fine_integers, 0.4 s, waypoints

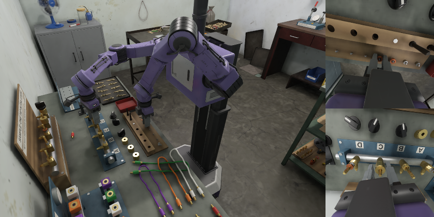R 585 -51 939, 0 0 -100, -29 96 0, 36. L 349 20 866, 0 -1 -100, 1 -100 1, 16. Base. Camera 634 740 1548, -37 -70 -61, -88 48 -1
58540,-5148,93873,4532,-31057,-32,3592,34881,1983,86597,31354,216,7,1630,0,0,0

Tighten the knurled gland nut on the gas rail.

58554,-5148,93857,14111,-28029,13,3592,34909,1957,86562,31354,218,19,32,4,0,-1
